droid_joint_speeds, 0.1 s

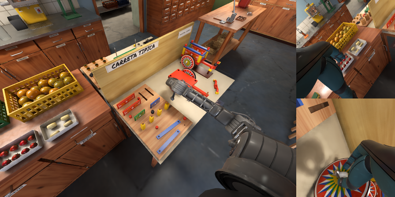R joints -15 46 13 105 6 -61 4, 457 -620 950, -6 -63 -77, 99 -10 1, 14, tips 16 26 125, 15 67 126, 6 44 71, -10 40 64. L joints 38 77 5 113 97 -98 2, 420 401 1341, 0 0 -100, -88 47 0, 96, tips 15 12 123, 21 -106 124, 4 -106 125, -13 -107 122. Torso joints 529. Base. Head -48 55. Camera 209 -54 1603, 39 -43 -81, -74 -67 0

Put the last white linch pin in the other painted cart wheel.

[0.00, 0.01, 0.01, 0.02, 0.02, -0.02, -0.01, 0.86, -0.010, 0.004, -0.003, 0.000, 0.000, 0.000, 0.000, 0.000, 0.000, 0.000, 0.000, 0.000, 0.00, 0.00, 0.00, 0.00, 0.00, 0.00, 0.00, 0.00, 0.000, 0.000, 0.000, 0.000, 0.000, 0.000, 0.000, 0.000, 0.000, 0.000, 0.000, 0.000, 0.000, 0.000, 0.000, 0.00, 0.00, 0.00]
